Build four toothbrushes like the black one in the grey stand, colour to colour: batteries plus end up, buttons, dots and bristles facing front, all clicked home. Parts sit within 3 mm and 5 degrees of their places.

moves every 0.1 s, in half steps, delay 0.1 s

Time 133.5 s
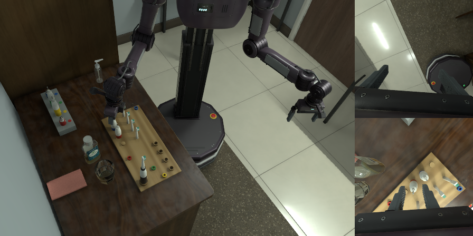C553 R452780452486599503518500598037e479738538 L667789468500600500400500496110e609740538

hold
R502502501
hold
hold
R499512502
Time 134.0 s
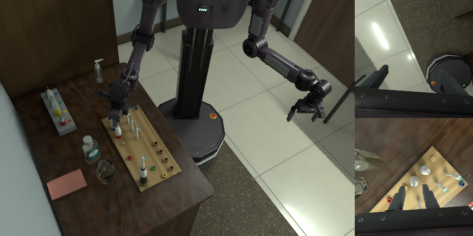C553 R455782451486599503518500598037e479738538 L667789468500600500400500496110e609740538

R499526504
R499546504
R499562502
R499564502
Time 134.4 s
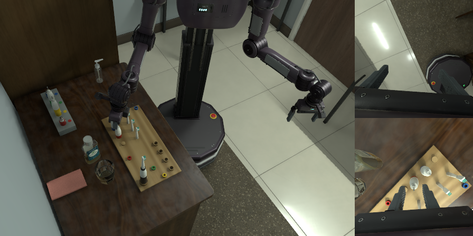C553 R455788451486599503518500598037e481739538 L667789469500600500400500496110e609740538

R499556502
R499546502
R499534502
R499522502
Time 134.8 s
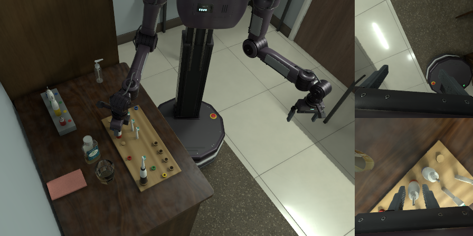C553 R455801451487599503518500598037e483739537 L667789468500600500400500496110e609740538

R499514502500500500477
hold
hold
hold
